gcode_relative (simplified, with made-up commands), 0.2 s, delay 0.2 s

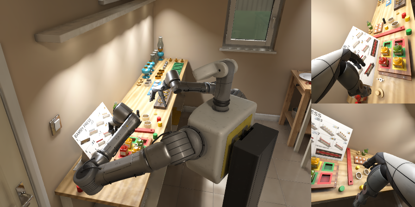R 625 -253 1149, 0 0 -100, 100 0 0, 104, tips 9 -10 133, 25 112 135, 7 113 135, -11 113 131. L 567 146 1107, -3 11 -99, -95 30 6, 66, tips 12 -10 134, 26 -91 135, 7 -92 136, -11 -44 72. Base. Camera -333 807 1915, 60 -65 -48, -74 -68 0

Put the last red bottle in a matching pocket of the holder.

T1 G91 G1 X0.0 Y0.3 Z0.1
T2 G91 G1 X20.5 Y48.2 Z-2.1 A-1.8 B-1.4 C10.2 S66.0
